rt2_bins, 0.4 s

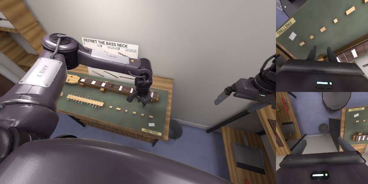R 420 -293 304, 0 0 -100, 0 100 0, 110. L 450 87 86, 0 0 -100, 60 80 0, 36. Base. Head 16 54. Camera 126 19 676, 56 16 -82, 27 -96 0

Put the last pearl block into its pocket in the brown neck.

0 128 127 128 128 128 128 0 77 77 121 128 129 38 172 128 128 128 128 128
